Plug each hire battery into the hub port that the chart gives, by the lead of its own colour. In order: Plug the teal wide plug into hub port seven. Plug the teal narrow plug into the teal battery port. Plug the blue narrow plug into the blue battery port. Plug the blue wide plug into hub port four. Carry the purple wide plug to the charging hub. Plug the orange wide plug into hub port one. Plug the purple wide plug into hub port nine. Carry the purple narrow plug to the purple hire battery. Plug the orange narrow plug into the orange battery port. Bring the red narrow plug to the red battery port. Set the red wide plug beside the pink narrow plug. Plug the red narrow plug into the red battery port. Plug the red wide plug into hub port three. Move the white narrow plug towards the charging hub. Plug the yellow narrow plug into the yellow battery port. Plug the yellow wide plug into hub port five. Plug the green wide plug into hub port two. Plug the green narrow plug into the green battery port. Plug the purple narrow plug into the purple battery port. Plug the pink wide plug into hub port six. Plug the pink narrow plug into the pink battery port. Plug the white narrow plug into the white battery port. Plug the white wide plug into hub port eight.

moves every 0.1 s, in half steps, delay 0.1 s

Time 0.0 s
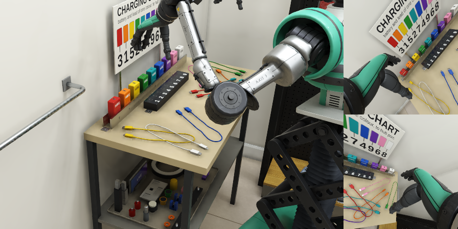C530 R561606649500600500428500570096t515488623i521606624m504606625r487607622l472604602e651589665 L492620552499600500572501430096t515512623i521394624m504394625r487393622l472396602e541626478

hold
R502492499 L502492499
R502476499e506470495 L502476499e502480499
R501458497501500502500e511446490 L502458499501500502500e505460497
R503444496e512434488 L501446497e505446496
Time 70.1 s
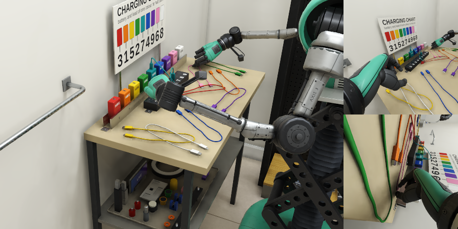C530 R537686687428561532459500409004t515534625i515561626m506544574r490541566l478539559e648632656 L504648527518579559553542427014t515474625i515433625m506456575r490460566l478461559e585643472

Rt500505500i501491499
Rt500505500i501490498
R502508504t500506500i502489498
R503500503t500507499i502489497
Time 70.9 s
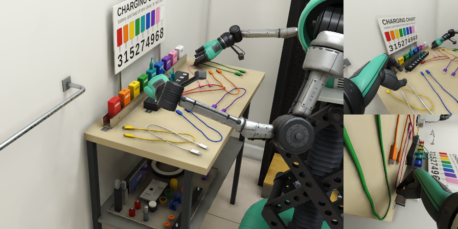C530 R537685687428562532459500409000t514540626i517550625m506544574r490541566l478539559e650631657 L504648528518579559553542427014t515474625i515433625m506456575r490460566l478461559e585643472

R500470500t503521493i503483493m500500497r500500497
R501480502t502504499i499502501m500500497r500500497l501500497
Rt502502499m500500497r500501498l500501498
Rm500499500r500500501l500500501
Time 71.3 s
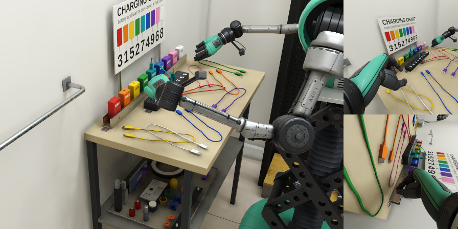C530 R537680687428562532459501409000t513541625i519548625m506544571r490540563l479539557e652628659 L504648528518579559553542427014t515474625i515433625m506456575r490460566l478461559e585643472

Rt502508497i500495498m500500502
Rt502507498i501496499m500500501r499500500l500500501
Rt502504499i500499500r499500500
Rt502503499i500501500m500500501r500500501l500500501
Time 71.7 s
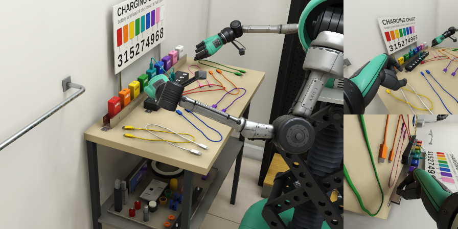C530 R537680687428562532459501409000t513540625i517550625m506544571r490541563l479539557e652629659 L504648528518579559553542427014t515474625i515433625m506456575r490460566l478461559e585643472

Rt501505498i500498499m500500502
hold
Rt501503499i500502500r500500501l501500501
Rm500500501r500500501
Rm500500501r500500501l500500501
Rm500500501r500500501l500500501
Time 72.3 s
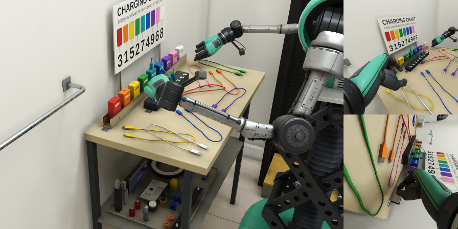C530 R537680687428562532459501409000t513539625i517550625m506544573r490540565l479539559e652629659 L504648528518579559553542427014t515474625i515433625m506456575r490460566l478461559e585643472

hold
Rm500500501
hold
hold
hold
hold
hold
Rt501503499
hold
hold
hold
Rt501504499
hold
hold
hold
hold
hold
hold
hold
hold
hold
hold
hold
hold
hold
Rt501503499
hold
hold
Rt501504499i500502500
Rm500500499
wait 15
Rt501503499
hold
hold
Rt501504499i500502500
hold
Rr500500499l500500499
hold
hold
hold
hold
R500484500
R500464500500502500500t501501499i500505501
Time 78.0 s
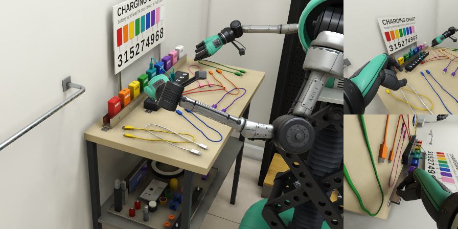C530 R537680687428562532459501409000t513539625i518550625m506544573r490540565l478539558e652629659 L504648528518579559553542427014t515474625i515433625m506456575r490460566l478461559e585643472

R500436500t501494500i499511502r500500501l501500501
R502416499500504500500t501488500i498519502m500500501
R500400500500506500500t501488500i498518501r500500501
R499398494500506500500i499510499e522454529
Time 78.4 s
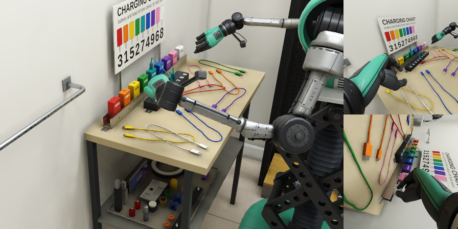C530 R537668687429562534457501410003t514533624i517558627m506544574r490540565l479539559e655624662 L504648528518579559553542427014t515474625i515433625m506456575r490460566l478461559e585643472

R496410477500506500500t500497500
R492430458500508500500i499500499
R486458431500510500500t500501500
R483478409498512501500
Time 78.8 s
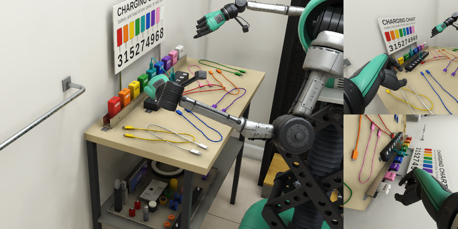C530 R537651684431562537454501411015t514526624i516568626m506544574r490540566l479539559e660616667 L504648528518579559553542427014t515474625i515433625m506456575r490460566l478461559e585643472

R481488396498514501500
R481492390500514500500
R480494388500514500500
R479494391498514501500
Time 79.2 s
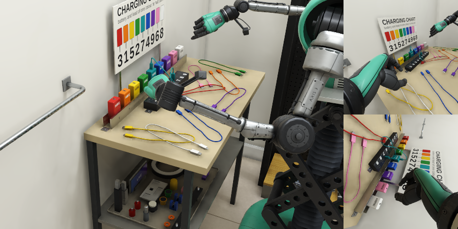C530 R533646662435562544445501417014t515527624i515567626m506544574r490540566l479539559e659616667 L504648528518579559553542427014t515474625i515433625m506456575r490460566l478461559e585643472

R480494393498514501500
R481492395500514500500
R480492393501514502500
R480492393501514502500
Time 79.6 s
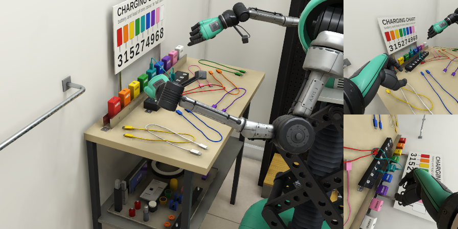C530 R529645639440562550437500423014t515527624i515567626m506544574r490540566l479539559e650628659 L504648528518579559553542427014t515474625i515433625m506456575r490460566l478461559e585643472

R480492393500514500500t501501500
R480492393500514500500e435546420
R481494390502514499500t500501500
R481494390503514501500
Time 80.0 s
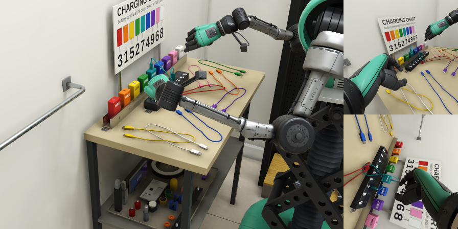C530 R525643620444562555430500429013t515527624i515567626m506544574r490540566l479539559e637639644 L504648528518579559553542427014t515474625i515433625m506456575r490460566l478461559e585643472

R479492391501514502500
R480492393500514500500e433496434
R482494392500514500500e432486437
R482496398501512502500
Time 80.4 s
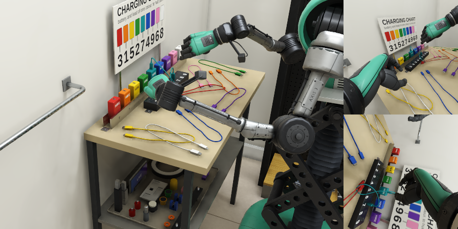C530 R520642594451562562422500438013t515528624i515567626m506544574r490540566l479539559e623642627 L504648528518579559553542427014t515474625i515433625m506456575r490460566l478461559e585643472

R484506413500510500500
R487516433500508500500e468488453
R493534459500506500500e481488487
R497548484e497498503
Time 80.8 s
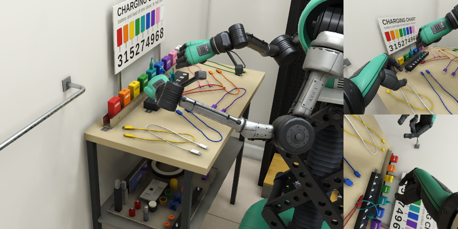C530 R517643575457562566417500445013t515528624i515567626m506544574r490540566l479539559e613639614 L504648528518579559553542427014t515474625i515433625m506456575r490460566l478461559e585643472

R499558498498502501500e511508504
R502560499
R500558500
R500558500500502500500
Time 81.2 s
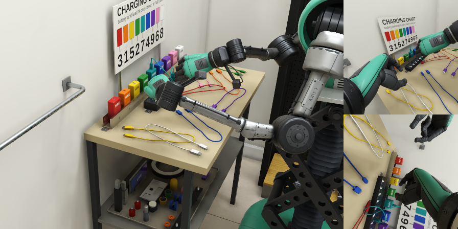C530 R516655573458562567416500446013t515528624i515567626m506544574r490540566l479539559e613640614 L504648528518579559553542427014t515474625i515433625m506456575r490460566l478461559e585643472

R500558500
R500558500
R503556501
R503550501500502500500
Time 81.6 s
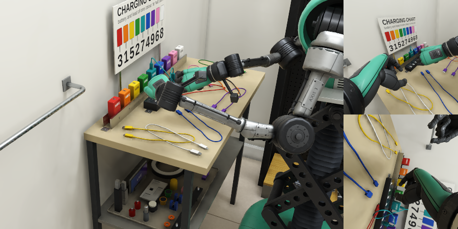C530 R516667573458561567415500447013t515528624i515567626m506544574r490540566l479539559e616642613 L504648528518579559553542427014t515474625i515433625m506456575r490460566l478461559e585643472

R500536500
R499524498
R500512500
hold
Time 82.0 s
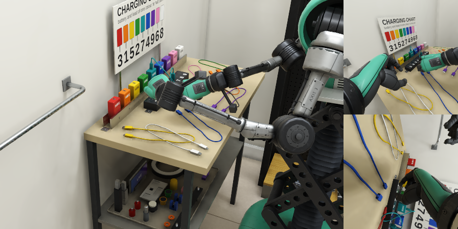C530 R516675573459561567414500448013t515528624i515567626m506544574r490540566l479539559e618643611 L504648528518579559553542427014t515474625i515433625m506456575r490460566l478461559e585643472

hold
hold
hold
R500508500
R500520500
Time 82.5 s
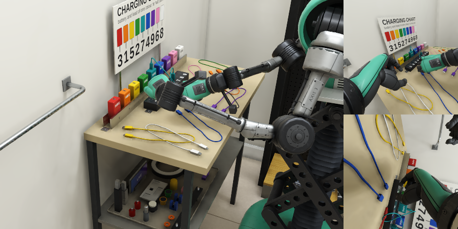C530 R517676573459561567415500448013t515528624i515567626m506544574r490540566l479539559e618643611 L504648528518579559553542427014t515474625i515433625m506456575r490460566l478461559e585643472

R502532499
R502538499
R500536500
R500530500
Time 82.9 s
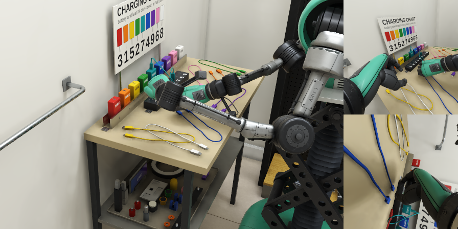C530 R517683573459561567414500448013t515528624i515567626m506544574r490540566l479539559e619644610 L504648528518579559553542427014t515474625i515433625m506456575r490460566l478461559e585643472

R499522498501500502500e494494501
R501516497e490492507
R500510500e488492508
R501510502t501500500e493494508
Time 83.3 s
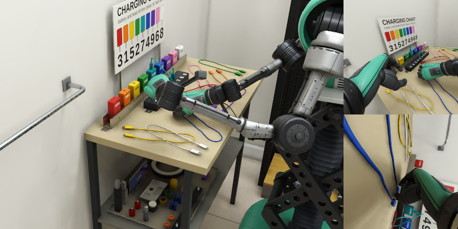C530 R516687573458561568414499448012t514528624i515567626m506544574r490540566l479539559e618643610 L504648528518579559553542427014t515474625i515433625m506456575r490460566l478461559e585643472

Re495496504
Rt502500500
hold
Rt503500500i501500500
Rt502502500i500497500
Rt502505500i501496500
Ri501495500
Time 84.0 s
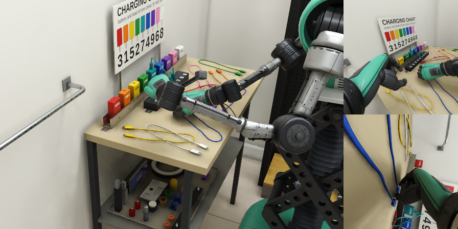C530 R516687573458560568414499448013t514528624i515567625m506544574r490540566l479539559e616642611 L504648528518579559553542427014t515474625i515433625m506456575r490460566l478461559e585643472

Ri501494500
Rt501504500i501493499
Rt501504500i501492499
Rt501504500i501491499
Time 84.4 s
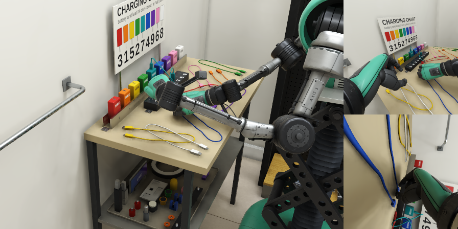C530 R516687572458560568415498448007t514532624i515565626m506544574r490540566l479539559e616642611 L504648528518579559553542427014t515474625i515433625m506456575r490460566l478461559e585643472

Rt501504500
Rt501504500i501490499
Rt501504500i502489499
Ri502488498
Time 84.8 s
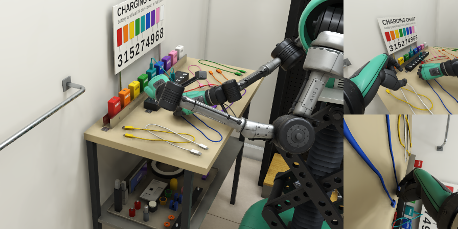C530 R516687572458560567415498448003t514536624i515563627m506544574r490540566l479539559e616642611 L504648528518579559553542427014t515474625i515433625m506456575r490460566l478461559e585643472

Rt502509497i503484495m500500499r500500499
Rt503519492i505475489m500500497r500500497l500500498
Rt504527487i506468484
Rt503526488i506468485m500500497r500500497l501500497
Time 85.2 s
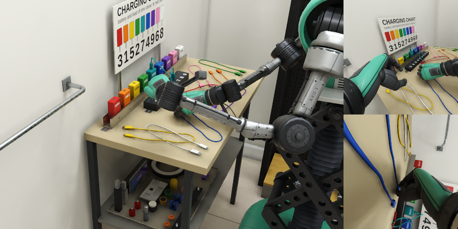C530 R516687572458560567415498448000t515538624i515560627m506544573r490540565l479539559e616642611 L504648528518579559553542427014t515474625i515433625m506456575r490460566l478461559e585643472

R504500505m500500497r500500497
R504490505t503524489m500500497l501501498
R502482504m500500497r500500497l500500498
R501478502t503518493i504475490m500500497l500500498
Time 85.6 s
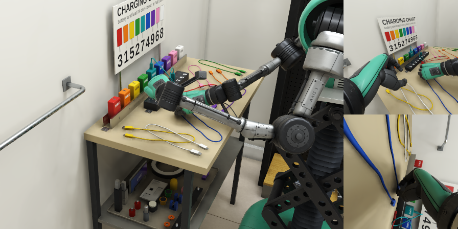C530 R517686573458561568415499448000t514538624i516560627m507544569r490540561l479539556e616642612 L504648528518579559553542427014t515474625i515433625m506456575r490460566l478461559e585643472

R501474502t502511496i502483494m500500497r500501497l500500498
R500470500t502512496m500500497l500501498
R500480500m500500497r500501498l500501498
R500492500r499501498
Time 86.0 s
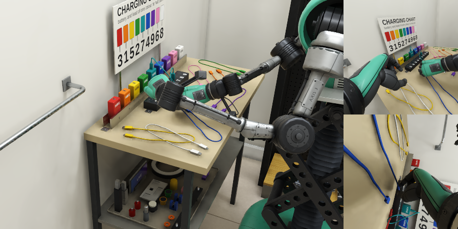C530 R517681573459561568415499448000t514537624i515559627m507544566r490541558l479540553e616642613 L504648528518579559553542427014t515474625i515433625m506456575r490460566l478461559e585643472

Ri503484495m500501498l500501499
hold
Rr500502499l500501499
hold
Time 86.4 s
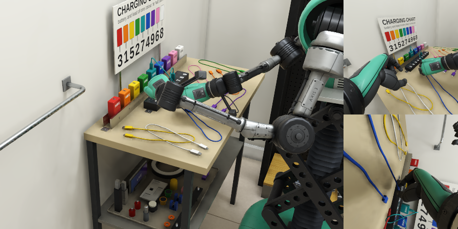C530 R517680573459561568414500448001t514536624i516559627m507545563r490542556l478541551e616642613 L504648528518579559553542427014t515474625i515433625m506456575r490460566l478461559e585643472

hold
R500484500497502499500
R501466502494504496500
R507450506489508494500t503514495
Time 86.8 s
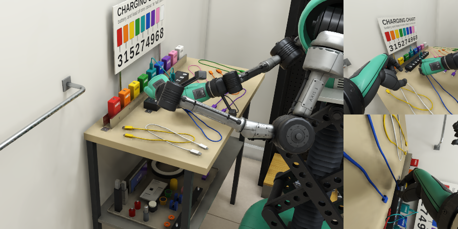C530 R517679573459561568414500449001t514536624i517559627m507545563r490543556l478542551e616642613 L504648528518579559553542427014t515474625i515433625m506456575r490460566l478461559e585643472

R513446514481512493500
R523452521474516492500
R530464528471520489500
R535472533469522490500t503517494i502482493e519508518
